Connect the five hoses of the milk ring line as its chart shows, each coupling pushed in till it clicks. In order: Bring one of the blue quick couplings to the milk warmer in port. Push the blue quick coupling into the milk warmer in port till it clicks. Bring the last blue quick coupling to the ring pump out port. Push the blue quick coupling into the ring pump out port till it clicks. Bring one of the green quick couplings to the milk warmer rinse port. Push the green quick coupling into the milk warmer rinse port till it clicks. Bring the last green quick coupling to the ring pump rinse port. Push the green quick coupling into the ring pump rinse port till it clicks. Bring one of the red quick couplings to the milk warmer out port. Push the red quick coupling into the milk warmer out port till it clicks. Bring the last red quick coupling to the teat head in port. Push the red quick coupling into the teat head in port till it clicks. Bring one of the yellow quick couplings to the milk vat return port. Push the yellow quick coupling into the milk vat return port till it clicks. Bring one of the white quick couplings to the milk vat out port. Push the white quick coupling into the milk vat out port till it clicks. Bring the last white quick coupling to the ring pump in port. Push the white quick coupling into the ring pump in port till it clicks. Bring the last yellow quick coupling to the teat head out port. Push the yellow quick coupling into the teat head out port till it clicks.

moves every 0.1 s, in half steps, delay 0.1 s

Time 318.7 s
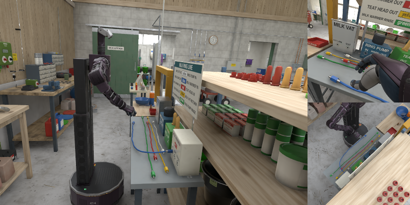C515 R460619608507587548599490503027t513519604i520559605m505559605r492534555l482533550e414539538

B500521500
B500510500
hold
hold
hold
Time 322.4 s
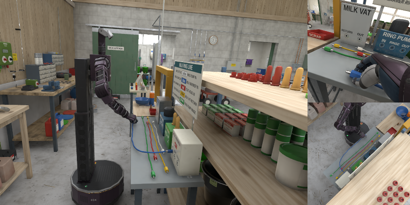C515 R463641626508586550600491500013t512527604i520552605m505553605r492534553l482533548e416563558

R507454490507538507500r500500498l501500498
R515468479507540507500t502518494i498490497m499490496r500500498l500500498
R525480466507540507500t503520492i498489496m499489495r500500498
R531488457507538507500t503522491i497488496m499488495r500500498l500500498
R534492454507538507500r500501498l500501499e507486496
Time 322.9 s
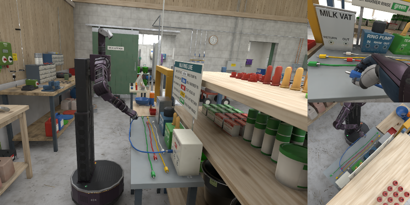C515 R466631622519584550595497469014t512526604i521551605m506553605r492534550l482533545e415559555

R535494453507540507500t502515495i498492498m499491497l500501499e508488497
R535496453507540507500i499491497e508490497
R535496453507540507500r500501499l500501499
R536496452507540507500m499491496
R536496452507540507500
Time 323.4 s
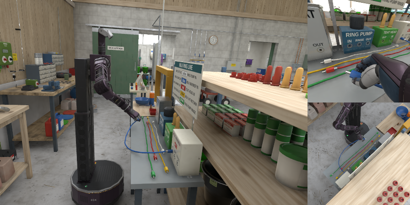C515 R475630610530583548579506439014t512526604i520552605m506553606r492535548l482534544e417556554

R538498450506538506500
R541500450506538506500
R542500452507540507500
R543502450507540507500
R545504452507538507500
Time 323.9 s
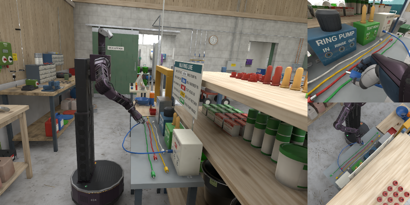C515 R485630597541582541554514417014t512526604i520551605m505553606r492536547l482534543e419556555

R546504450506538508500
R546504450506540508500r499501499l500501500
R548504449507540507500t503517494e527506515
R549504453506536506500t503516495e530508518
R556504460504532504500t503518494i498491497m500490496e536514524
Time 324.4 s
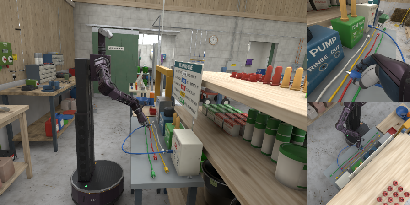C515 R497631583548582531522523405014t512526604i520551605m505553606r491536547l482535543e424558558

R561506475501524504500t503520492i498489496m499489495
R558504492t503523491i498488495m499488494
R544502504
R521500504500500500500t503519493i498490496m500490495
Rt502516495i498492498m500492497
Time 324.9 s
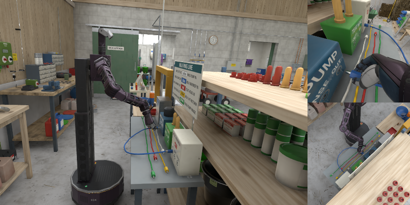C515 R511632578550583525505525403013t512526604i520551605m505553605r491536547l482535543e432562564

hold
hold
R506496506i499491497
R511496506500498503500
R513496507
